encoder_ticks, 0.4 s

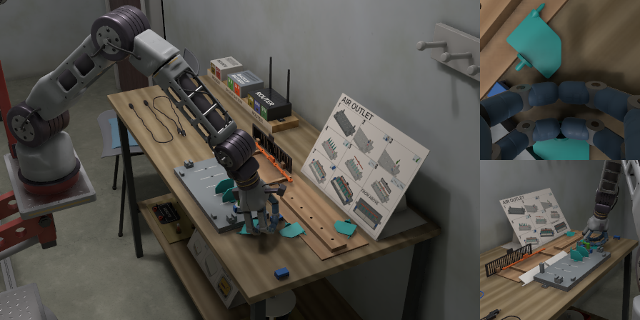R joints 51 42 95 19 27 70, 763 -496 19, 30 -13 -95, -70 -71 -12, 0, tips 18 -8 130, 18 6 130, -18 8 131, -18 -8 131. Torso joints 323. Base. Camera 175 -1574 980, 37 77 -52, 90 -44 -1
2625,2526,3127,2261,2361,2839,0,18,-8,130,18,6,130,-18,8,131,-18,-8,131,323,0,0,2048

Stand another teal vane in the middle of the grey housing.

2624,2521,3128,2259,2363,2842,0,18,-8,130,18,5,129,-18,5,129,-18,-5,129,323,0,0,2048
